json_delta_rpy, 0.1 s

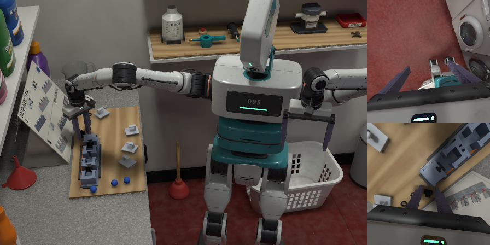R 119 -714 37, -1 0 -100, 84 -54 -1, 40. L 325 181 282, 0 0 -100, 0 -100 0, 128. Base. Camera 1597 22 1312, -78 -15 -61, -19 98 -1

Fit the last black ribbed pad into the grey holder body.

{"right": {"grip": 0.00}}
